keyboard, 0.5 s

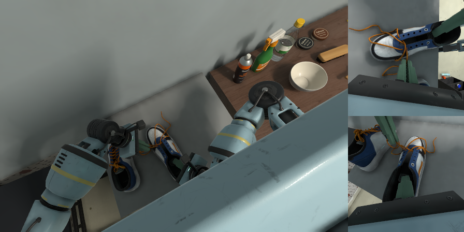R -63 659 45, -60 72 36, 52 0 86, 0. L -185 644 101, 37 92 -10, 17 -18 -97, 3. Base. Camera 744, -11 94 33, 99 11 0

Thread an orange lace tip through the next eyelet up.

L> f1 z3
